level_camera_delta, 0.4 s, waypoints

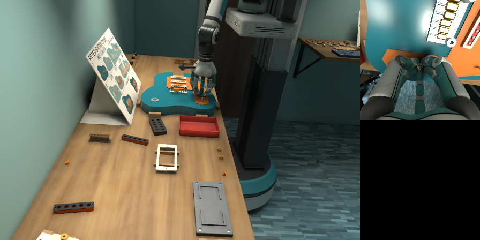R 134 540 1225, 0 100 0, 67 0 74, 18, tips 0 -17 147, 16 -6 147, 10 14 147, -10 14 146, -17 -5 147. Base. Camera 600, 4 49 87, 100 -7 0

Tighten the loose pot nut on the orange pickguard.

R501506500500500500482t500509497i490503496m493491496r506492496l510504496 B500500500
